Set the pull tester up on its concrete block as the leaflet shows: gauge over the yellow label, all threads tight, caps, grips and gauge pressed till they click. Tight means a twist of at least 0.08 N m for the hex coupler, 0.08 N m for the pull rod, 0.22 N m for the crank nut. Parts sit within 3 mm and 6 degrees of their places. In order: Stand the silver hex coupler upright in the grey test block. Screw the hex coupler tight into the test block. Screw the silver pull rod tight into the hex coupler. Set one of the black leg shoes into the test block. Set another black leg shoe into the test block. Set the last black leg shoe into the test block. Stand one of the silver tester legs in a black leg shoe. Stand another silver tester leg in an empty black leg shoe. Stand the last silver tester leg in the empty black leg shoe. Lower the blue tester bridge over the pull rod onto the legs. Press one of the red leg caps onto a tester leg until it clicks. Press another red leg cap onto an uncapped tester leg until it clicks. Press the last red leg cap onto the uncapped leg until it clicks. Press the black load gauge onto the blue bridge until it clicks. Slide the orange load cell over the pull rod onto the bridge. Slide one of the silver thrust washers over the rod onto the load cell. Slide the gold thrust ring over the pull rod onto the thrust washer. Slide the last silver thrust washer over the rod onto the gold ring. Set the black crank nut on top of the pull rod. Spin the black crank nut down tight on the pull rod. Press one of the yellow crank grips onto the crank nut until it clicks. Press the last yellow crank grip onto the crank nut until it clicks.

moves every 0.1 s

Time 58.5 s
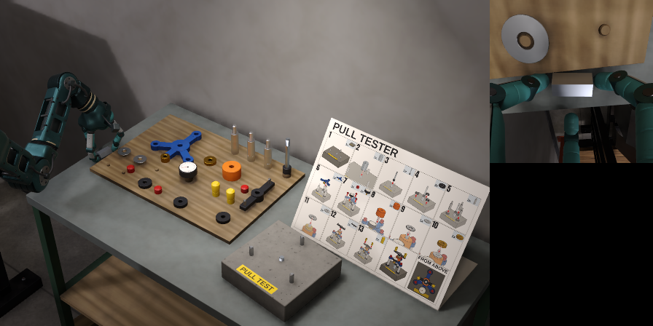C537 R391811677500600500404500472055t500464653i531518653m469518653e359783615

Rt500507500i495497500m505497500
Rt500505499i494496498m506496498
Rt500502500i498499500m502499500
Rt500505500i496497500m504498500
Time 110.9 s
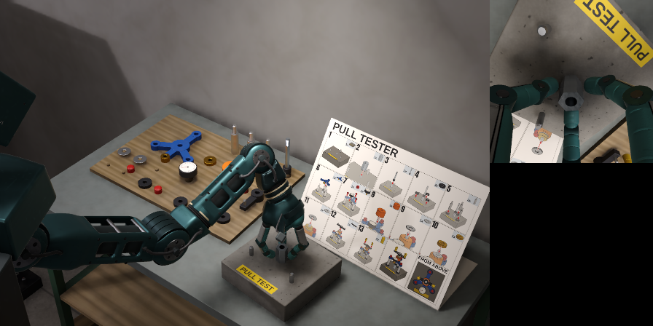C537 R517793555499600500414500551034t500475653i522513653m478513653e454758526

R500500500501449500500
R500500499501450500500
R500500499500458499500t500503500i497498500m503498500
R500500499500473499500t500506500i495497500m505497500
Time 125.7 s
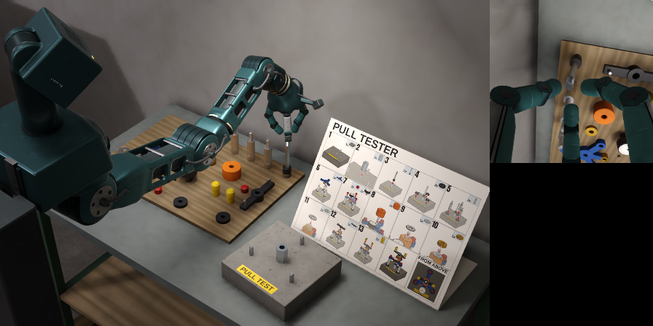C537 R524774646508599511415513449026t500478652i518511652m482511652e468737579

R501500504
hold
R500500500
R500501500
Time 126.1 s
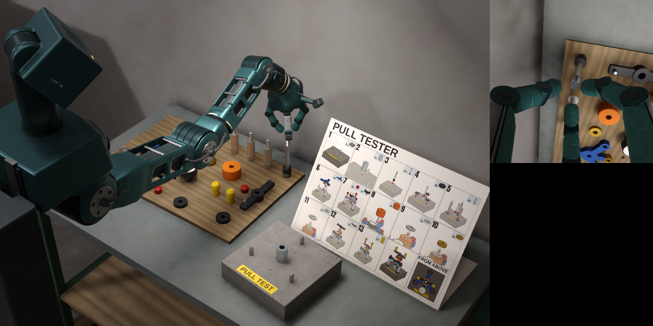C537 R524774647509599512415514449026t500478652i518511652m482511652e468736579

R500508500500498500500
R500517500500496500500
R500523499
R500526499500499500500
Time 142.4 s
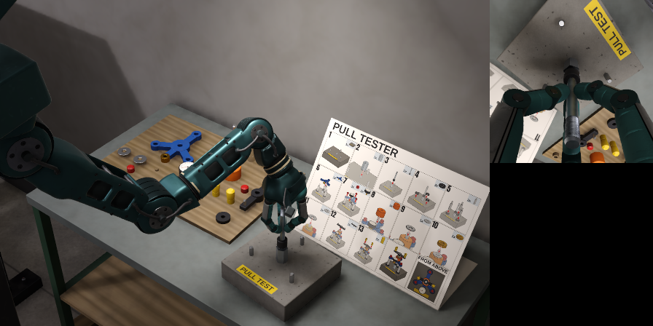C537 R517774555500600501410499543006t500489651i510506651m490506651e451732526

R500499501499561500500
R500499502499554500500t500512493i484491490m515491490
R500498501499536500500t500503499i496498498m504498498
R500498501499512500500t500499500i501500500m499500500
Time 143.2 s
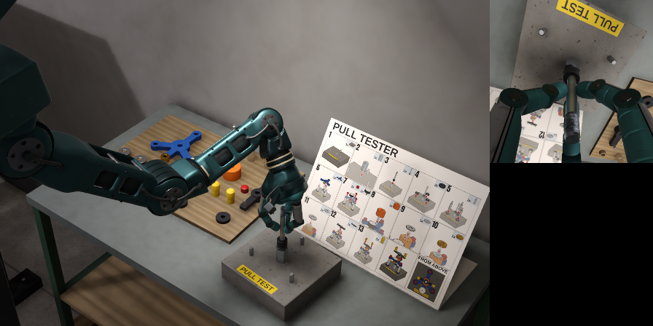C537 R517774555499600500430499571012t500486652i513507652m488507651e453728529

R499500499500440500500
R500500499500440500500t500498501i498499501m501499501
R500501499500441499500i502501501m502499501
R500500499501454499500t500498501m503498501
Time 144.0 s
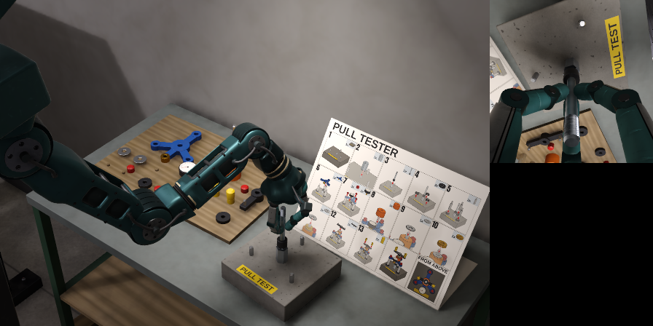C537 R517774555500600500400500502007t500488651i510506651m491505651e448736521

R500500501500560500500
R500500501499560500500
R500500501499561500500m522487483
R500499501499555500500t500511494i484491490m515491490
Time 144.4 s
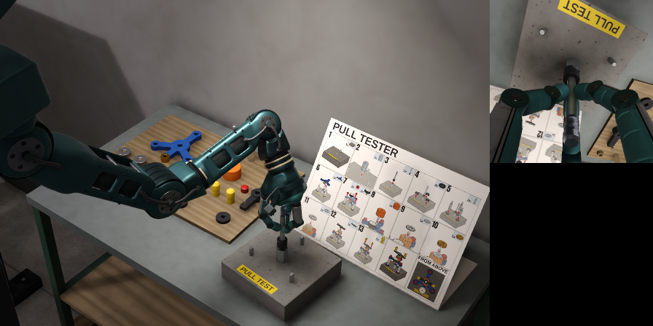C537 R517774555500600501445500584006t500489651i510506651m491505651e455726530

R500499500499536501500t500503499i496498498m504498498
R500499500500511501500t500499500i501500500m499500500
R500500501500481501500t500499500i501501500m499501500
R499500501500457500500t500499499
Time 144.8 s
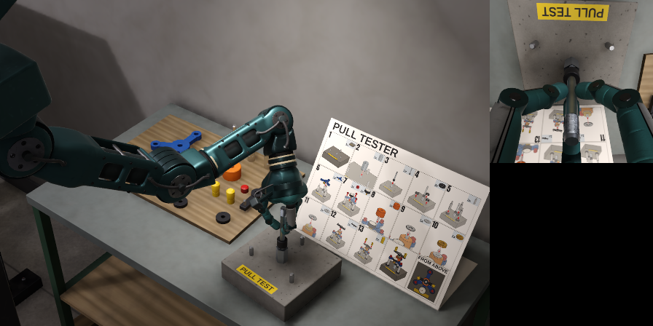C537 R517774555500600500470500595009t500487651i512507651m490506651e458721532

R499500500500444500500
R499500499500441500500
R500500499500440500500
R500501499500440500500t500496502i502501501m501499501
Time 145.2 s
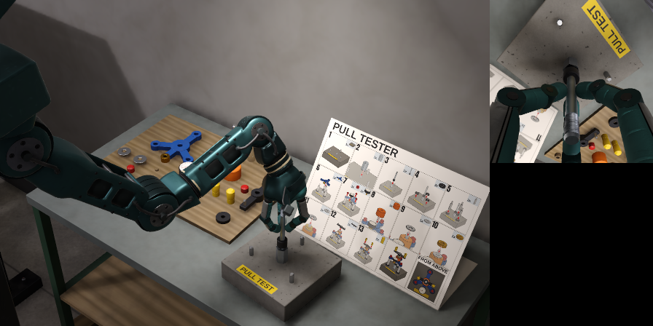C537 R517774555499600500406499535011t500486651i512507651m490506651e449734524

R500501499500441499500t500502500i495497498m505497498
R501500499501454499500t500510495i485491491m515492491
R501500499501490499500t500519489i476486483m523487482
R501500499500526500500t500516491i476486483
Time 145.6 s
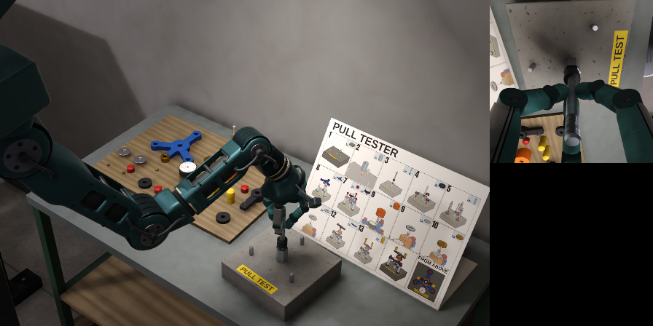C537 R517774555500600500402500479006t500488650i511506651m492505651e447738518

R501499500500549501500t500514492
R501499500500558500500i477487484
R500499500499560500500m521488484
R500499500499561500500
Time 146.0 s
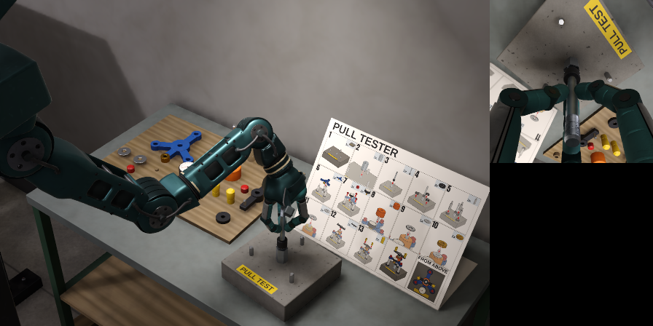C537 R517774555500600501415499553006t500489650i511506651m492505650e451732526

R500499500499560500500
R499499500499554500500t500509495i484491490m514492490
R499499499499536500500t500502499i496498498m504498498
R499499500500517500500t500499500i501500500m499500500
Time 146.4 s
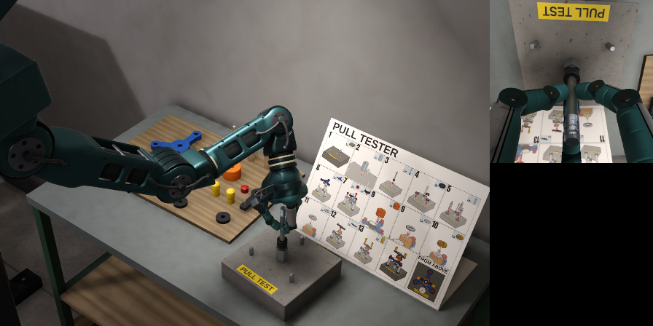C537 R518774555500600500469500595006t500488650i511506651m492505650e459720533

R499499500500506500500
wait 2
Rm502499499
hold
R499500500500499500500t500502499i498499499
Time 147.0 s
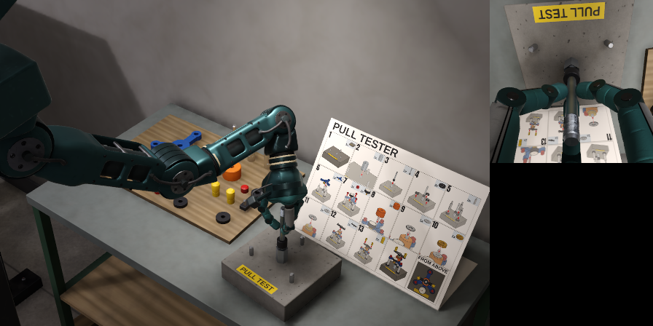C537 R517774555500600500478500597010t500486650i512507651m490506651e460718533

R499500500501485500500m503498498
R499499500501464500500
R499499500500449500500
R499499499500442500500t500503499
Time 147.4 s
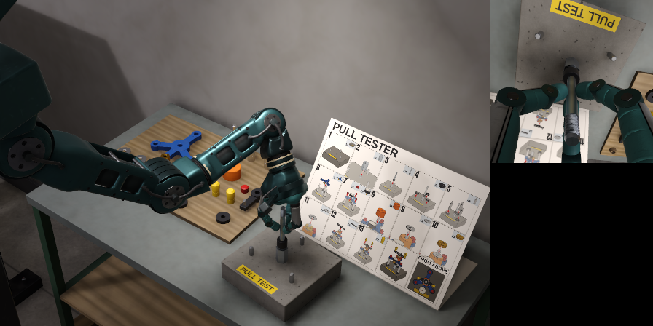C537 R517774555499600501438499579009t500487650i512507651m490506651e455727529

R499500499500440500500m503498499
R500500499500440499500t500497502i501500501m499500501
R500500499501440499500t500504499i491495496m509495496
R500500499501442499500t500512494i482490489m518490488
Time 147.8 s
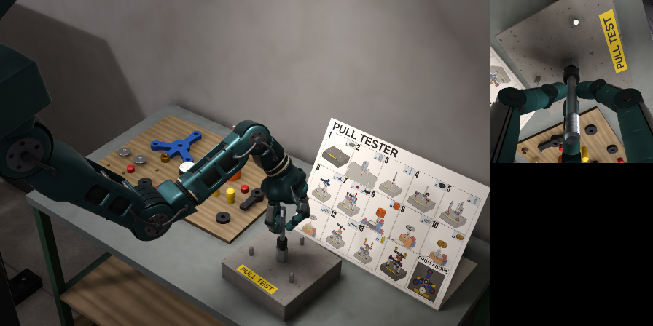C537 R517774555499600500401499515010t500486651i513507651m490506651e448736521

R501500499501471499500t500517490i477487483m523487483
R501500499501510500500i478488484
R501500499501540500500m521488484
R501500500500554500500i479488485
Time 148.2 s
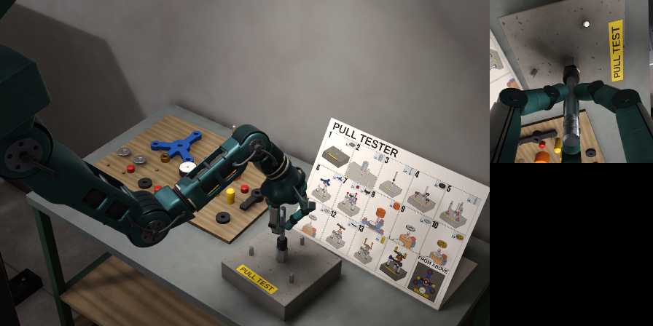C537 R517774555500600501400500503006t500488650i510506650m492505650e447737520

R501499500500559500500
R501499500500560501500
R501499499500561501500
R500499500499560500500t500513492i481489487m519489486
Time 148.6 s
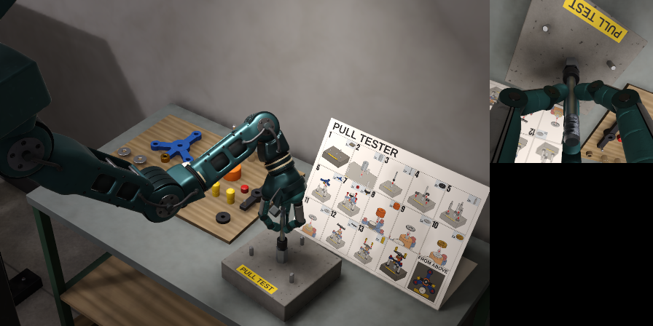C537 R517774555499600501437498578006t500488650i510506650m492505650e454727529

R500499499499546500500t500506497i491495495m509495495
R500499499499525500500t500499500i500500501m500500501
R499499499500495500500i501500500m499500500
R499500500500467500500
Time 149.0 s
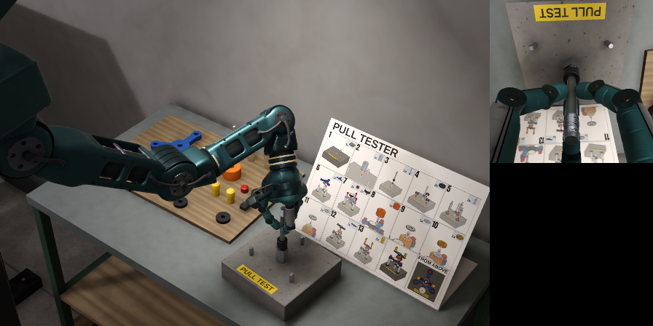C537 R517774555500600500475500597008t500487650i511507651m491505651e459720532

R499501500500448500500
R500500500500442500500
R500500499500440500500i498499499m502499499
R500500499501439499500t500497502i502501501m499501501
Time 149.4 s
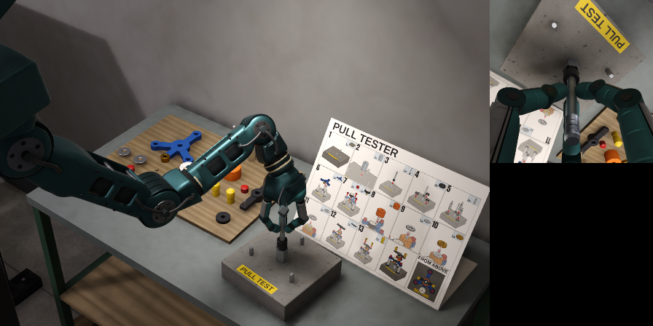C537 R517774555499600500417499555010t500486650i512507651m490506651e450732525

R500500499501440499500t500504498i492495496m509495495
R500500499501443499500t500512494i483490489m518490488
R501499500501471499500t500518490i477487484m524486483
R501499500501509499500t500516491i479488485
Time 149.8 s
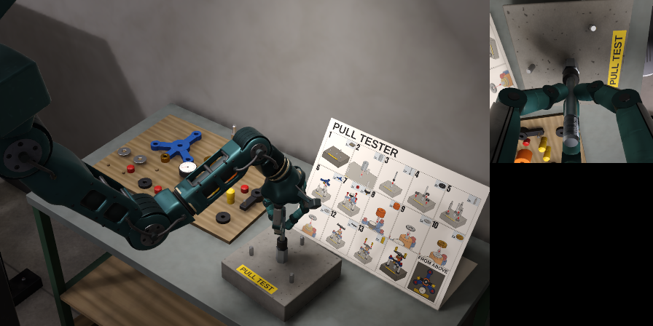C537 R517774555500600500403500477006t500488650i510506650m491505650e447738518

R501499500501539500500m522487484
R501499500500554501500
R501499500500560500500
R501499500500560500500
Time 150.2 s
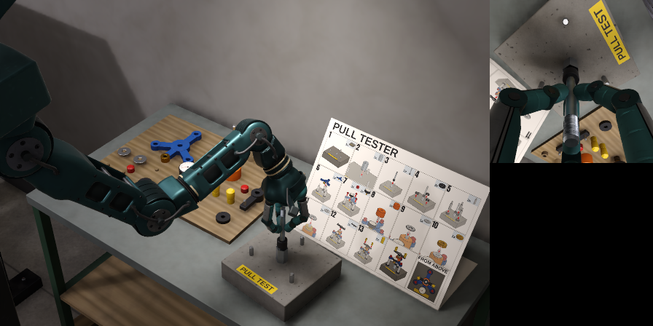C537 R517774555499600501410499544006t500488650i510506650m492505650e450733524

R501499500500560500500
R501499500499560500500t500513493i481489487m519489486
R500499500499546500500t500506497i491495495m509495495
R500499499499525500500t500499500i500500501m500500501
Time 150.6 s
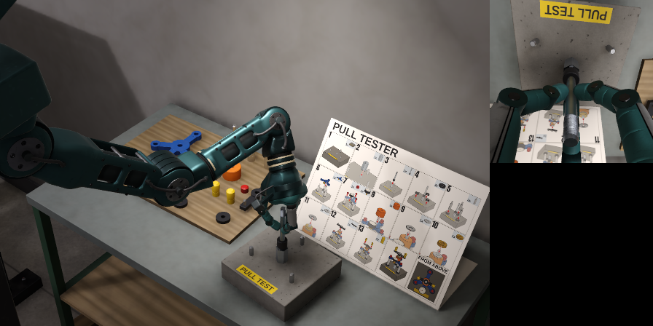C537 R517774555500600500464500593006t500488650i510506650m491505650e459721532

R500499499500495500500i501500500m499500500
R500500500501467500500
R499500500500449500500m501499499
R499500500500442500500i498499499
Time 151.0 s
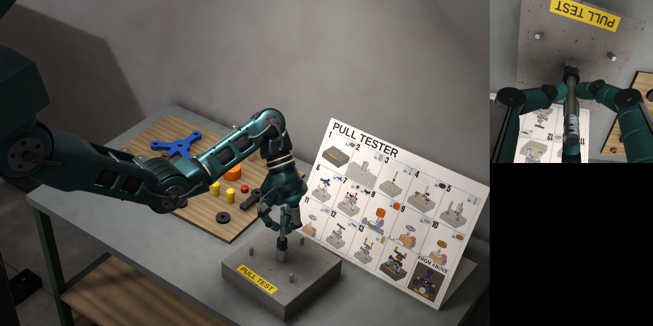C537 R517774555500600501439499579010t500486650i512507651m490506651e454727529

R500500500500439500500t500502499m502499499
R500500499500440499500t500497502i502501501m499500501
R500500499500441499500t500504498i492495496m509495495
R500500499500443499500t500512494i483490489m518490488
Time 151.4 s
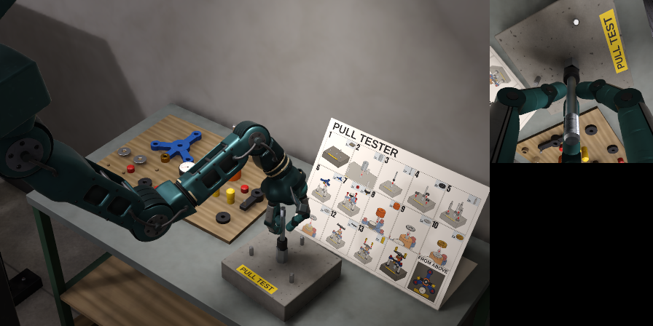C537 R517774555499600500400499504010t500485651i512507651m490506651e448737521

R501500499501470499500t500518490i477487484m523486482
R502500499501509500500t500515492m522487484
R501500499500540501500
R501500499500555501500
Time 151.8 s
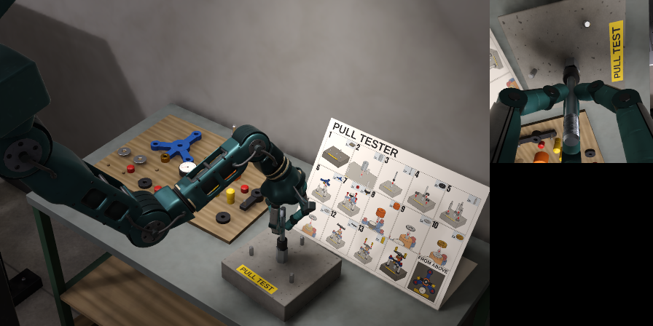C537 R517774555499600500400499502006t500488650i510506650m492505650e447737520

R501500499500560500500m521488484
R501500499499561500500
R500500499499560500500
R500500500499560500500t500513493i481489487m519489486
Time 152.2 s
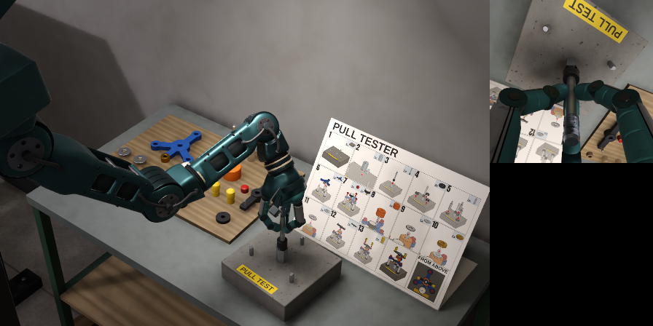C537 R517775555500600501437499578006t500488650i510506650m492505650e454727529

R500499499499546500500t500506497i491495495m509495495
R500499499500525501500t500499500i500500501m500500501
R499499499500510500500i501500500m499500500
R499500499500503500500
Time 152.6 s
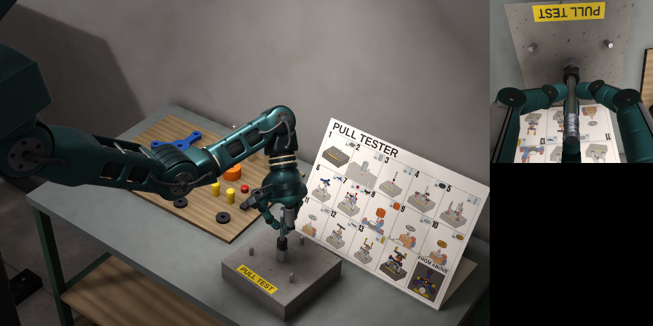C537 R517774555500600500477500597009t500486650i512507651m490506652e460719533

Ri499499499m501499499
hold
Rt500501500m503498499
R500500500500485500500i498499499m503498498
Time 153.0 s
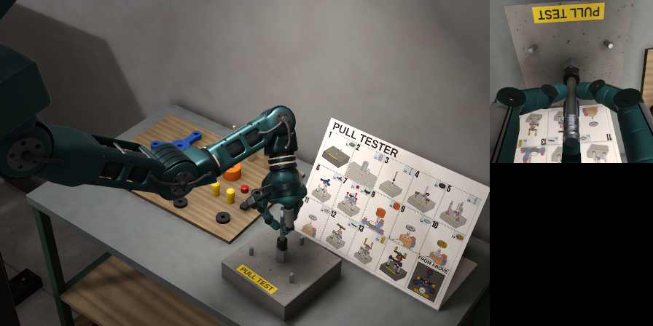C537 R517774555500600500478500597010t500486650i512507651m489506651e460719533

R500500500500464500500m504498498
R500500500500448500500t500502499
R500500499500442500500
R500500499500440500500i497498499m504498498
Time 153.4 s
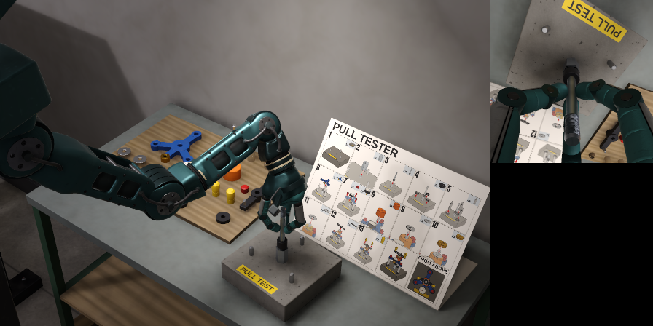C537 R517774555499600500423499564009t500487650i512507651m490506651e452730527

R500500499501439499500t500497501i501500500m500500501
R500500499501440499500t500504499i492495496m509495495
R501500499501442499500t500512494i483490489m518490488
R502499499501471499500t500517490i477487484m524486482
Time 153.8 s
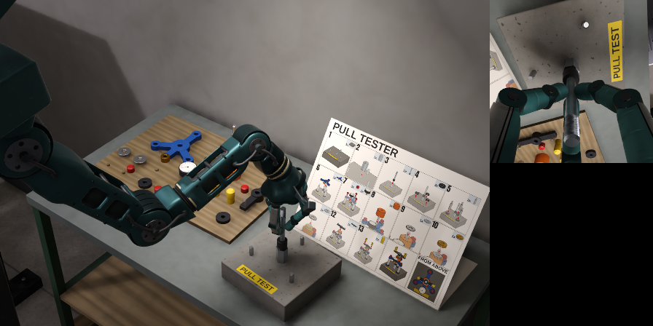C537 R517775555499600499401499483007t500487650i511506650m491505651e447738519

R502499499501510499500t500516491m522487483
R501499500501540500500i479488485
R501499500500554500500
R501499500500560500500
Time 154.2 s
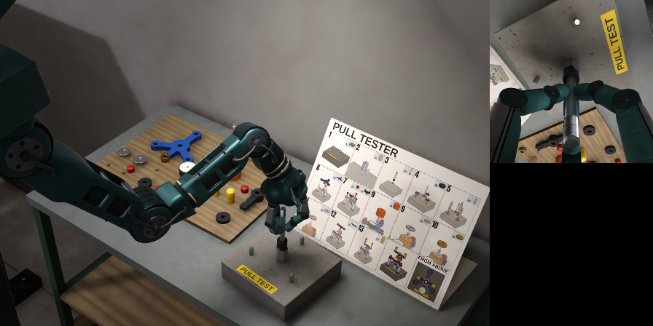C537 R517775555499600500403499523006t500488650i510506650m492505650e448735522

R501499500500561500500
R501499500500561500500
R501499500499560500500t500513493i481489487m520489486
R501499499499545500500t500506497i491495495m509495495
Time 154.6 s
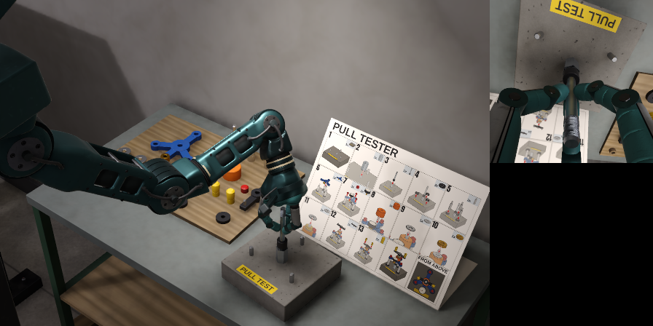C537 R517775555500600501456499590006t500488650i510506650m492505650e457724531

R500499499499525500500t500499500i500500501m499500500
R500499499500495500500i501500500
R500500500501467501500
R500500500501449500500i499499499
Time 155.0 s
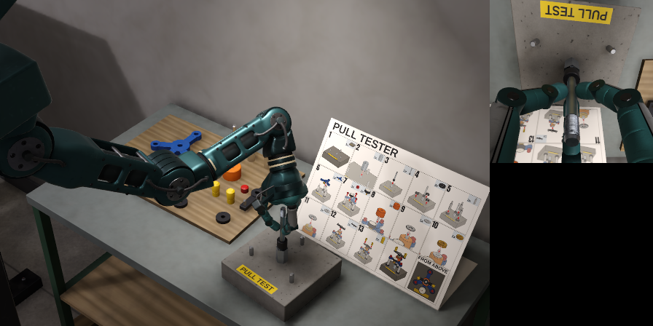C537 R517775555499600501456499590010t500486650i512507651m490506651e457723531

R500500500500442499500
R499500499500440499500i498499499
R500500499500440500500t500496502i501501501m499501501
R500500499500440500500t500504499i492495496m509495496
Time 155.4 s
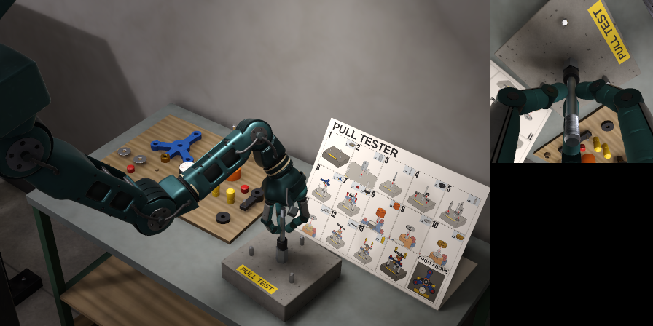C537 R517775555499600500403499525011t500486651i512507651m489506651e449735523

R501500499501443499500t500512494i482490489m518489488
R501500499501471499500t500518490i477487483m524486482
R501500499501509499500t500515491i478487484
R501500499500539500500
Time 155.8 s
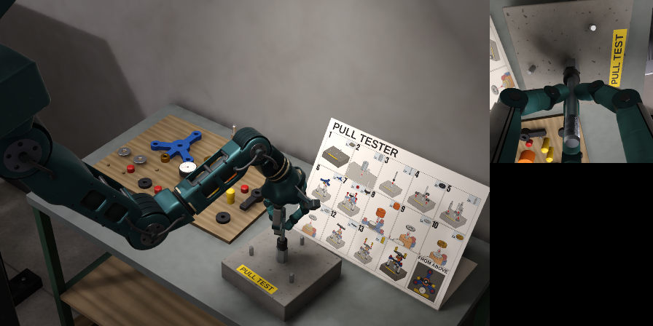C537 R517775555500600500402500480006t500489650i510506650m491505651e447738519

R501500499500554501500i479488485
R501499500500560501500
R501499500500561500500t500514492m522488484
R501499500499561500500
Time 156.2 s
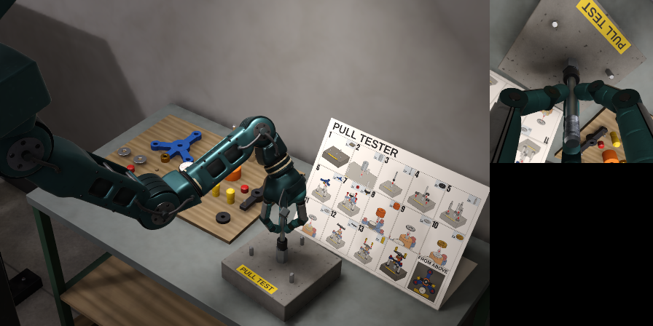C537 R517775555499600501422499562006t500489650i510506650m492505650e452730527

R500499500499560500500t500513493i480489487m520489486
R500499499499545500500t500506497i491495495m509495494
R500499499499525500500t500499500i500500501m500500501
R500499500500495500500i501500500m499500500
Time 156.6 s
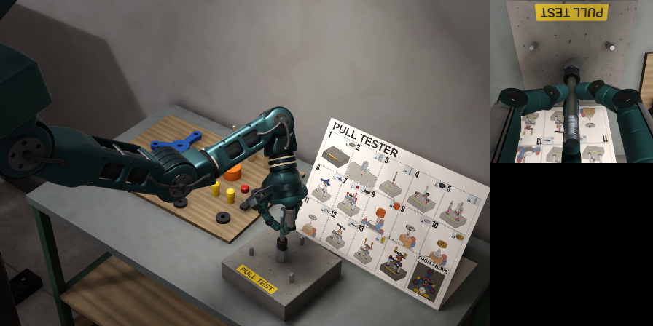C537 R517775555500600500475500597007t500488650i511507651m491505651e460719532

R500500500501467500500
R499500500501449500500i499499499
R499500500500442500500m501499499
R500500500500440500500t500501499i498499499
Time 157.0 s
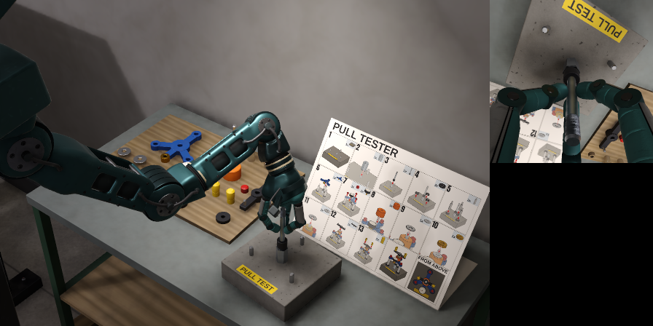C537 R517775555499600501423499564010t500487650i512507651m490506651e452730527

R500501499500440499500t500496502i501501501m499501501
R500500499500441499500t500504499i491495496m508495496
R500500499500443499500t500512495i482490489m518490489
R501500499501470499500t500518490i477487483m524486482
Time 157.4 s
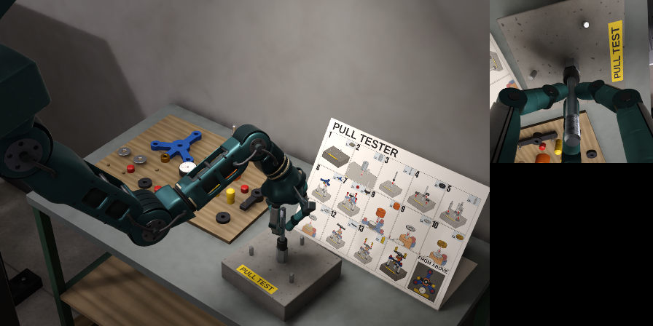C537 R517775555499600499400499494008t500487650i511507651m490506651e447738519

R501500499501509500500t500515491m522487483
R501500499500540501500
R501500499500554501500i479488485
R501499499500559500500
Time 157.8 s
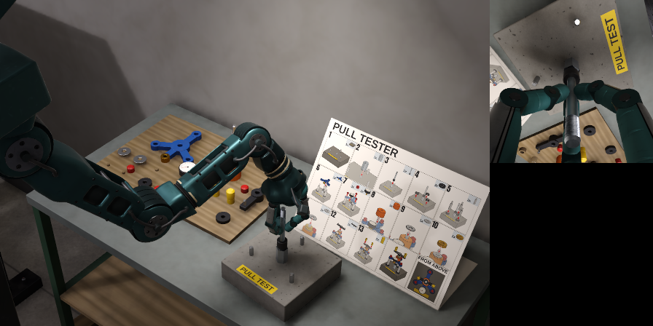C537 R517775555499600501403499523006t500489650i510506650m492505650e448735522

R500499500499561500500
R500499500499561500500
R500499500499560500500t500513493i481489487m520489486
R500499499499545500500t500506497i491495495m509495495
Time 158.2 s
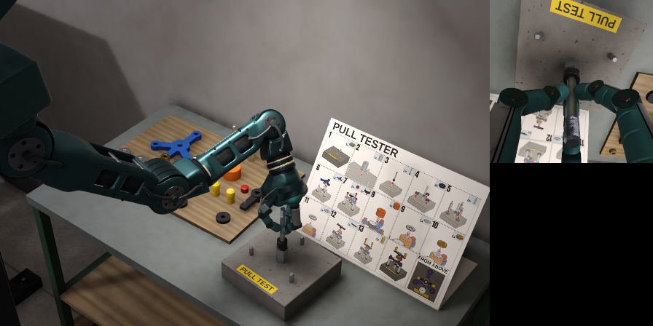C537 R517775555500600501456499590006t500489650i510506650m492505650e457723531

R500499499499525500500t500499500i500500501m500500501
R500499499500510500500i501500500m499500500
hold
Ri499499499
